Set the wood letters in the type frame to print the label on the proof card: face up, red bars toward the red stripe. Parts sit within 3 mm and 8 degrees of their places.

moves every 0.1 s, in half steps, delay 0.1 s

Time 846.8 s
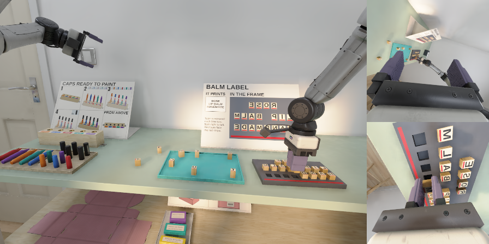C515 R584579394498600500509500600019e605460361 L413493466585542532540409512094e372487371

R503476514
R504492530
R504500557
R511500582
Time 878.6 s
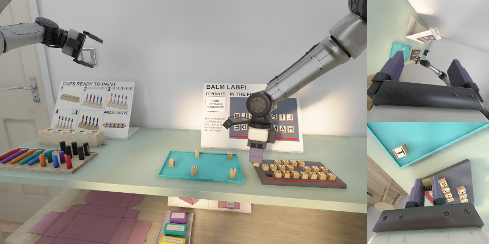C515 R560577399500600500526500597019e600468365 L413493466585542532540409512094e372487371

R538512478500464500500
R516508492500484500500
hold
hold
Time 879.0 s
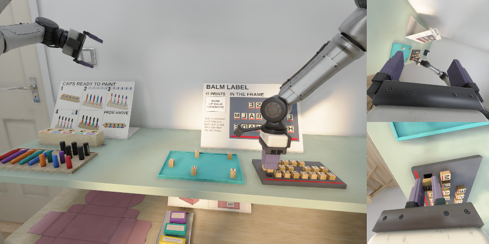C515 R565579396500600500510500600019e601466365 L413493466585542532540409512094e372487371

R500500500500500500500
R500502500
R500510500
R498518500
R498522500
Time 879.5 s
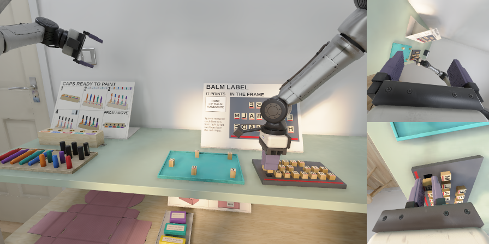C515 R565581396500600500510500600019e600468366 L413493466585542532540409512094e372487371

R500520500
R502518500
R500516500
R498512500
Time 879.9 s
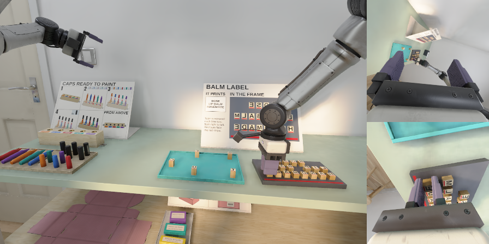C515 R565585396500600500509500600019e599470367 L413493466585542532540409512094e372487371

hold
hold
R500500500500500500510
hold
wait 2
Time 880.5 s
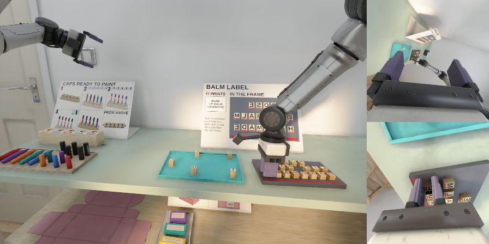C515 R565586396500600500509500600019e598470367 L413493466585542532540409512094e372487371

hold
hold
hold
hold
R500478500
